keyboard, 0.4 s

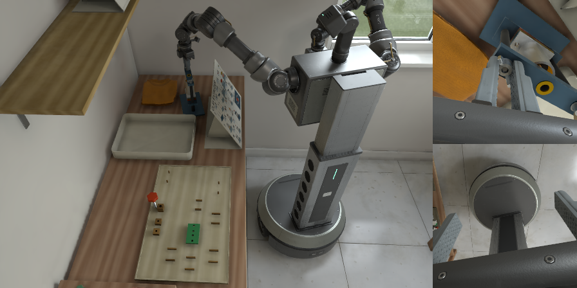R 509 1068 1555, 0 100 0, 97 0 23, 110. L -181 1039 1548, 0 100 0, 51 0 -86, 15. Base. Camera 2063, -2 73 68, 100 2 0

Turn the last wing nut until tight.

L> a1 z15
